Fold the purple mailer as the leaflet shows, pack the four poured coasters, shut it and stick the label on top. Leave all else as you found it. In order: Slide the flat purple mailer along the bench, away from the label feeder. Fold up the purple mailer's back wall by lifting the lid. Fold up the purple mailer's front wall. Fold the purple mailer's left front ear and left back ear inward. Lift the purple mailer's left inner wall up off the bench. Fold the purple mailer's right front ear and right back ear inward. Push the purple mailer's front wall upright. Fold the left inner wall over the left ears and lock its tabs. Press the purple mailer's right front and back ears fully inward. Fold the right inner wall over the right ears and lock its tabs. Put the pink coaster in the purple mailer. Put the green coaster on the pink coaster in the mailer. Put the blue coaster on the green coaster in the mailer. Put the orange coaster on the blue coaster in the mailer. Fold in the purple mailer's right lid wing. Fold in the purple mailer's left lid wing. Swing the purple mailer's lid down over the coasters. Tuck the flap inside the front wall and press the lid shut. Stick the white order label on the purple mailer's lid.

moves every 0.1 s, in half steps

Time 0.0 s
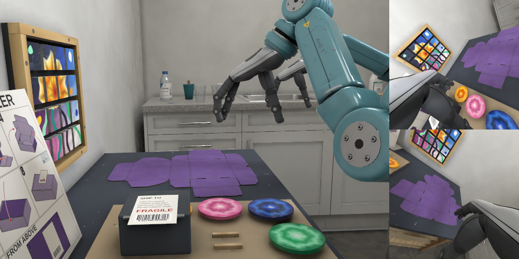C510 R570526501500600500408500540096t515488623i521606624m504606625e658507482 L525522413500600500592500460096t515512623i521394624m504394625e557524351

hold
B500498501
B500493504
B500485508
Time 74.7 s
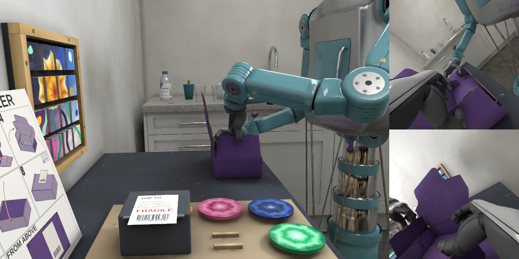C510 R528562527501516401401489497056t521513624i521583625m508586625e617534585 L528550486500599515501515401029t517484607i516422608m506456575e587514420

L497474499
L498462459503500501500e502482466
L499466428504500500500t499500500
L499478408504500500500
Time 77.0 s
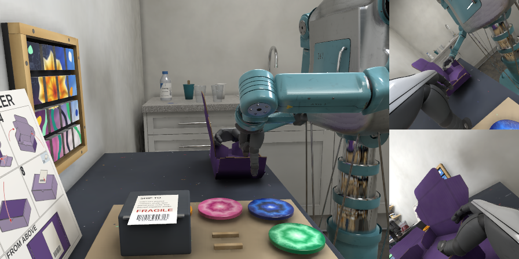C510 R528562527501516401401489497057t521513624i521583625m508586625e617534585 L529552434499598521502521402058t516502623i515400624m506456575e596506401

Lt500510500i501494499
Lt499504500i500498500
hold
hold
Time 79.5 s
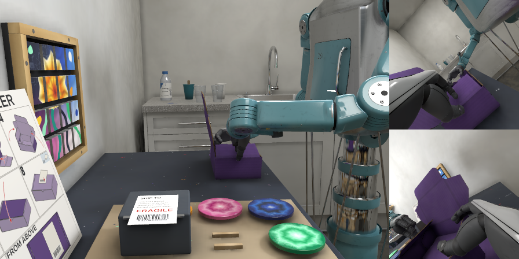C510 R528562527501516401401489497057t521513624i521583625m508586625e617534585 L528559479499590543501543410012t515472624i515433626m507456574e593518420

L498522523479498499500
L499520516471500498500i500497500
L499520512464500499500t501495500i500501500
L501520511463500497500t501493499i500503499
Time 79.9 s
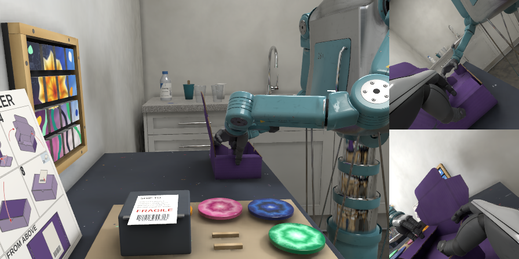C510 R528562527501516401401489497057t521513624i521583625m508586625e617534585 L528562482499597525502525403021t514477625i514426627m507456574e591517421

L499522507462500498500t501491498i501512498
L500522504462500498500t501491498i502513497m500500498
L499522503460500499500m500500497
L501522502462500498500t501491498
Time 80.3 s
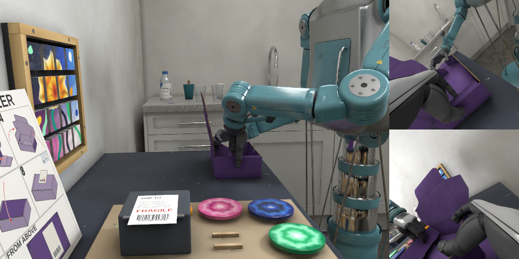C510 R528562527501516401401489497057t521513624i521583625m508586625e617534585 L528566481500600498502498400015t515475624i515434625m507456572e586515423

L500522500464500499500t501489498i501507499m500500498
L500520500469500499500t501489498m500500498
L500522500479500499500t501489497i500505499
L500522500490500498500t501488497i500505499
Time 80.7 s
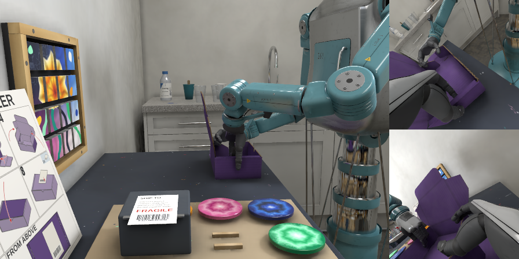C510 R528562527501516401401489497057t521513624i521583625m508586625e617534585 L528569481500597477502477403008t515471624i516440624m507456570e582513427

L500518500496500500500i500506499m500500499
Li501505499m500500498
Lt502487497i501505499m500500497
Lt501491498i500501500m500500497
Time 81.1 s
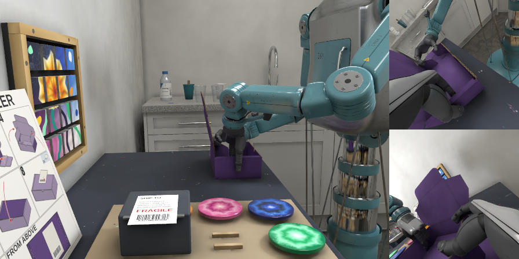C510 R528562527501516401401489497057t521513624i521583625m508586625e617534585 L528571480500597475502475403004t515469623i517444623m507456568e582513427

Lt501494499i499498501m500500497
Lt501496499i499496501m500500497
Lt502482495i501506498m500500499
L499502498t503479493i502511496m500500501
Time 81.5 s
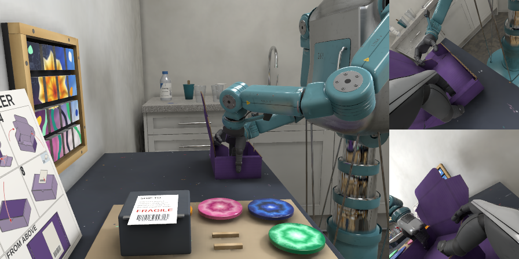C510 R528562527501516401401489497057t521513624i521583625m508586625e617534585 L528571480500597475502475403006t515470624i516442624m507456564e582514427

L498502496t503477492i502513495
L499500498t503477492i502511496m500500502
L499500498t503477491
L500500496t503476491i502510496
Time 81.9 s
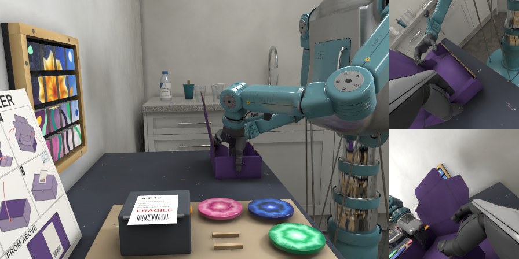C510 R528562527501516401401489497057t521513624i521583625m508586625e617534585 L528571480499597475502475403000t516466623i517447623m507455566e582513427

L500500496t503476490i502512495
Li502513494
Lt504475489i503514494
Lt504474488i503515493m500501500
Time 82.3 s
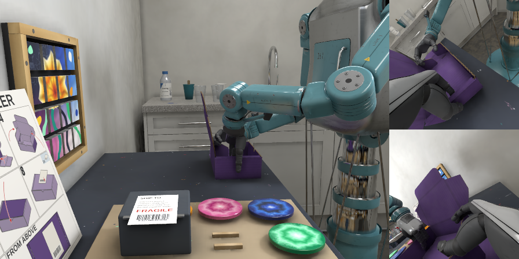C510 R528562527501516401401489497057t521513624i521583625m508586625e617534585 L528570479499597475502475403000t516465623i519446624m507455566e582513426

Lt504473488i502516493
Lt504473487i501518491
Lt504473488i503517492
L498500496t502486496i502508497m500501500
L498498496t500501500i501500500m500500501
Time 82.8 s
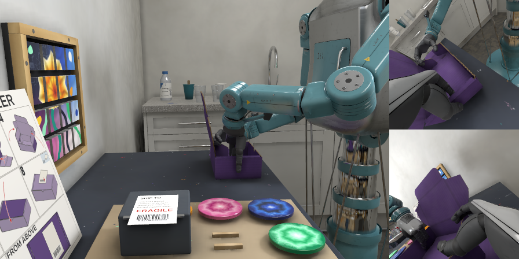C510 R528562527501516401401489497057t521513624i521583625m508586625e617534585 L528570479500597475502475403000t516465624i517446623m507454566e582513426

L497494495504500498500i501499500
L498488492506500499500t500501500i500498500
L498486490509498500500t500501500i500499500
L497484488512498501500t500503499i500499499m500501499
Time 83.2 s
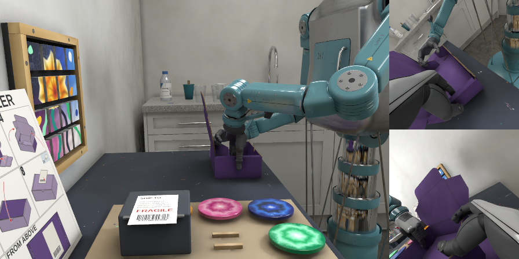C510 R528562527501516401401489497057t521513624i521583625m508586625e617534585 L528568479500598480502480402005t515467624i517440625m507454567e583513425

L497488488513500500500t500509500i500491500m500501502
L499494487513500500500t500511501i499486500m500502504
L499500487513500500500t500509501i499486500m500501505
L499502487515500499500i498490500m500501505
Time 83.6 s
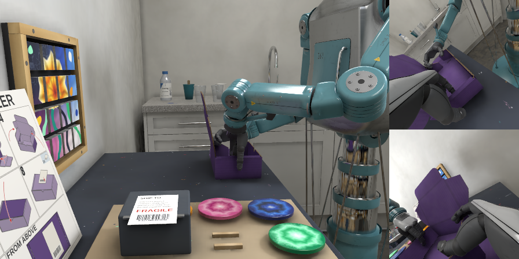C510 R528562527501516401401489497057t521513624i521583625m508586625e617534585 L528567477500600490502490401023t515478624i516424625m507456571e585514422

L498502490515500499500i499494500
L497502488515500499500i499498500m499500502
L497508488511500499500t500501500i499501500m499500502
L498516492i499503500
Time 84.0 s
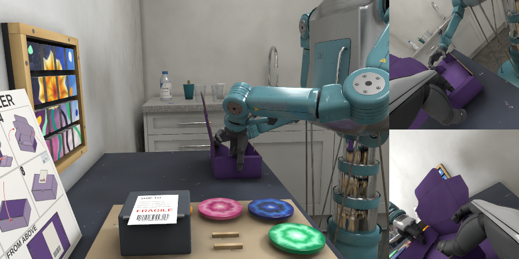C510 R528562527501516401401489497057t521513624i521583625m508586625e617534585 L528566476499600500501500400027t515479624i514419625m506456573e588514420

L498524492i500505500
L498530492i500506500
L499536489499498498500i501507500
L500542487i501507500m500501505
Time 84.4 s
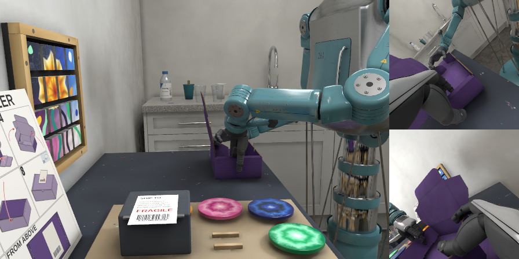C510 R529562527501516401401489497057t521513624i521584625m508586625e617534585 L528567477498600502501502400025t515479624i515423625m506456569e588515420

L499544483i501506500m500501507
Li500505500m500501509
L500542480i500505500
Lm500501510
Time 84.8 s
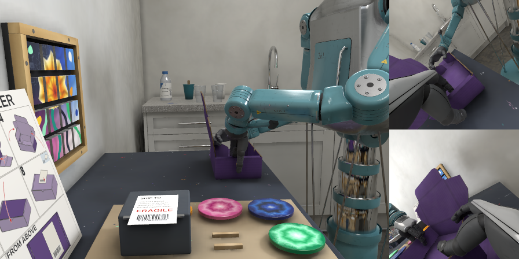C510 R529562527501516401401489497057t521513624i521584625m508586625e617534585 L528568477497600502501502400023t515480624i515427625m506456568e589515420

Li500504500m500501511
hold
Li500503500m500501512
Lm500500512
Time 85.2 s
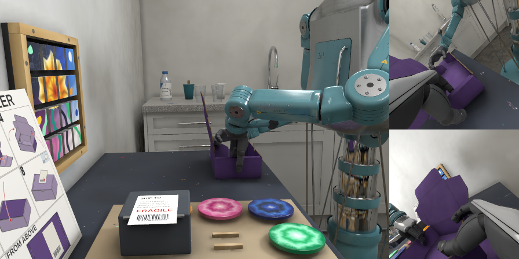C510 R529562527501516401401489497057t521513624i521584625m508586625e617534585 L528568478497600502501502400022t515480624i515427626m506457570e589515420

Lm500500513
L501540478t500502500i500501500m500499512
L500526482m500499513
L500508487i500500499
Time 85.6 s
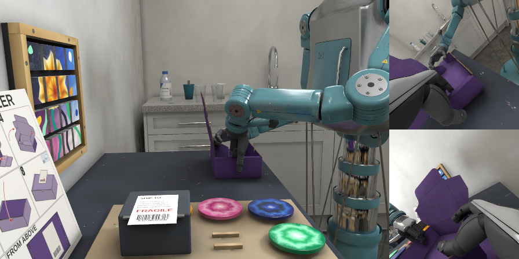C510 R529562527501516401401489497057t521513624i521584625m508586625e617534585 L528567477497600501501502400025t515481624i515425626m507458575e589515420

L504484494m499499511
L507460501i501502499m499499509
L511434510m499498502
R504518500 L514426516498500501500m500498494
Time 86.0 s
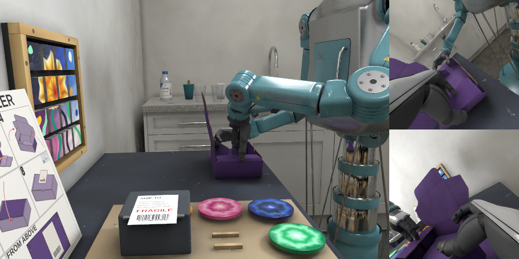C510 R528562527501516401401489497057t521512624i521584625m508585625e617534585 L530557477499600500502500400025t515481624i516426625m506456583e588514417

R504504498 L513446536500500509500i500500501m500498493
R504486500 L509470557500500520500m500499495
R503472507502496499500 L508490574499500527500m500501498
R502466514505490506500e496490537 L507500576498500529500m500501498
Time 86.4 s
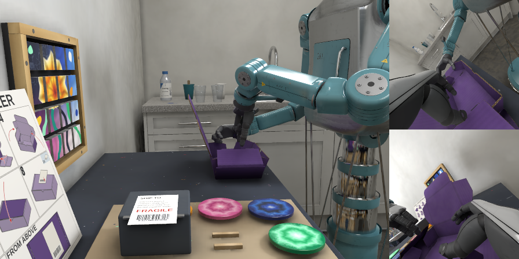C510 R529558528503518402401489495059t515510624i521584625m505584625e618533588 L532551490484599499502499400026t515481624i516425626m506455577e589515419

R502476523511486515500t500498500i500501500m499500500e484488541 L502522565500500524500
R501488530516480519500e478488537 L498546547500502520500m500501498
R502494532519478522500e471490533 L492570526
R503496534520478524500 L491584509500500504500
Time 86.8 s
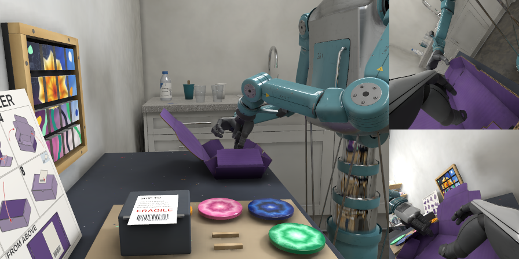C510 R530556534513531406405477479060t515509624i521584625m504584625e614531596 L530561498473596499502499400025t515481624i516425626m506456575e591519425

R503498534520478524500 L491582500
R503498534519476522500 L493572499
R503496534519476522500 L493556499
R503498534519478522500 L496542500
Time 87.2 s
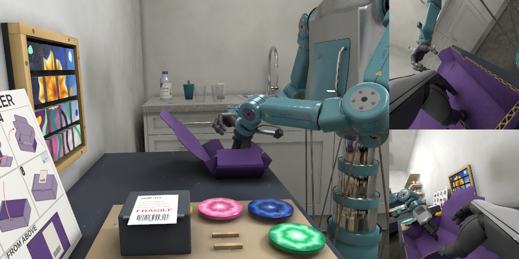C510 R531556542522547414415466460061t515509624i521584625m504584625e609528603 L529574499472596500502501400025t515481624i515427626m506456575e593522428

R504498531520478524500 L497526499
R504502527519478522500 L502526495i500498500
R502504523521478521500 Li500497500
R501508522521478521500
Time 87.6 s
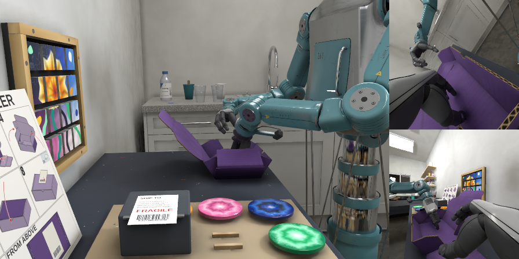C510 R533556548525563427429461442061t515509624i521584625m504584625e605525608 L528574499471596500502501400025t513482624i515426625m506456575e593522428

R501508517519476522500 Lt503500501
R501510511519476522500 Li500497501
R502514508519478522500 Lt504500501i501496501
R503516505520478524500
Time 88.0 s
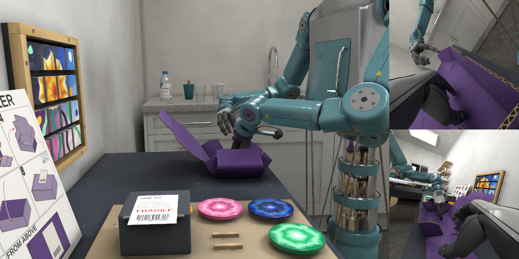C510 R533559551525577441447460426061t515509624i521584625m504584625e600523610 L528574499471596500502501400025t513481624i515426625m506456575e593522428

R504518503522478523500 Lt505500501
R502518504521478521500
R502518504519478522500 Li501496501
R504518503519478522500 Lt505501501
